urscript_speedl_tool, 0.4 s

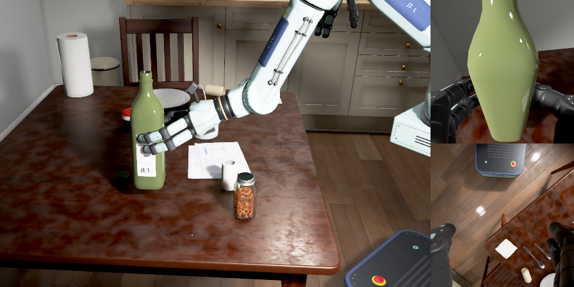R 417 368 1555, 0 100 0, -74 0 -67, 152, tips 0 -92 177, 15 90 178, -15 90 178. L -152 511 1016, -93 37 -3, -1 6 100, 70, tips 0 51 176, 15 -41 178, -15 -42 178. Camera 696, 1 46 89, 100 -1 0

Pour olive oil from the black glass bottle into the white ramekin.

speedl(in_tool([0.000, 0.000, 0.000, 0.00, 0.00, 0.00]), a=5) # right
rq_move(0) # right
set_thumb([0.000, 0.000, 0.000]) # right
set_index([0.000, 0.000, 0.000]) # right
set_middle([0.000, 0.000, 0.000]) # right
speedl(in_tool([-0.016, 0.220, -0.078, -0.10, 0.08, 0.66]), a=5) # left
rq_move(162) # left
set_thumb([0.000, 0.000, 0.000]) # left
set_index([0.000, 0.000, 0.000]) # left
set_middle([0.000, 0.000, 0.000]) # left
